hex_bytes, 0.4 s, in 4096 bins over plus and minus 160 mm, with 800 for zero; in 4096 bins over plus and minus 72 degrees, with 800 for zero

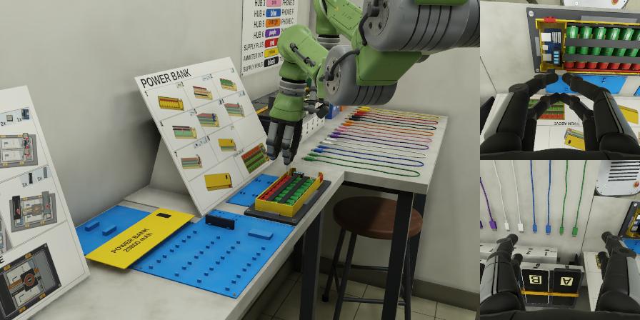R 233 277 1338, 0 100 0, -32 0 -95, 126, tips 18 -74 147, 18 74 147, -18 74 147, -18 -75 146. L 106 355 1116, -10 100 3, -40 -2 -91, 5, tips 19 10 146, 18 -11 145, -18 -5 145, -18 6 145. Base. Camera 420, 1 31 95, 100 -3 0

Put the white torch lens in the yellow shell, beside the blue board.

8018047FD8008008000008008008008008008008008008008008008007EB7658128087FF812FFF800800800800800800800800800800800800800800800
